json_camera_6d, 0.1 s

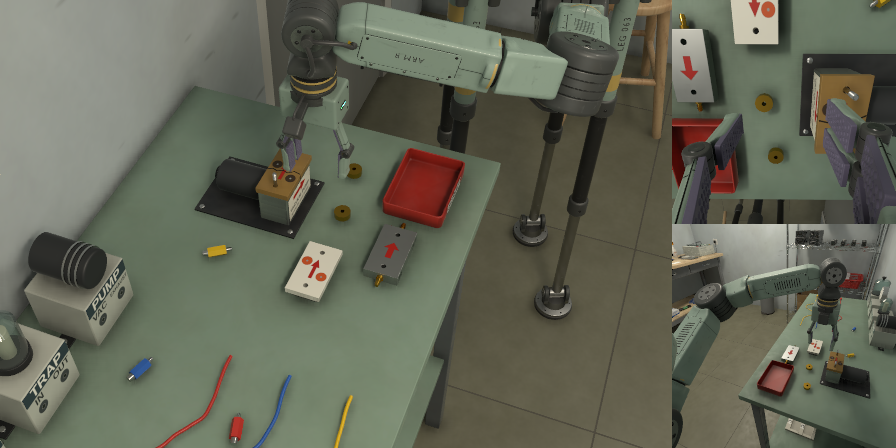R -27 -94 1309, 2 66 75, -93 -26 26, 68. Base. Camera 1057, -2 -66 -75
{"arm": {"position": [-0.027, -0.094, 1.309], "rotation": [-0.366, 0.705, -0.608, -0.930, -0.261, 0.257], "gripper": 0.068}, "base": [0.000, 0.000, 0.000]}

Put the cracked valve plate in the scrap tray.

{"arm": {"position": [-0.066, -0.111, 1.331], "rotation": [-0.364, 0.704, -0.609, -0.931, -0.263, 0.253], "gripper": 0.068}, "base": [0.000, 0.000, 0.000]}
